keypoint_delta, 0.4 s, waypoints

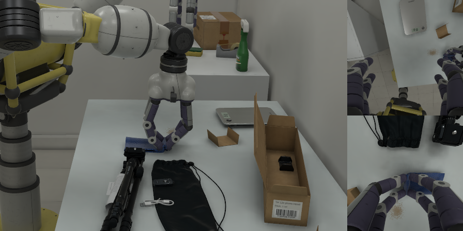R 0 697 1656, -5 100 0, -100 -5 -7, 3, tips 29 -5 232, 29 24 234, -29 19 234, -29 -9 235. L 48 401 2025, 0 100 0, -9 0 -100, 202, tips 29 117 235, 29 -117 235, -29 -117 235, -29 117 235. Camera 724, 1 35 94, 100 -3 0

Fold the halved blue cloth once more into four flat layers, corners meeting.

R473480499529496500538501501t500519490i500466485m500463483r500535480 L500500500
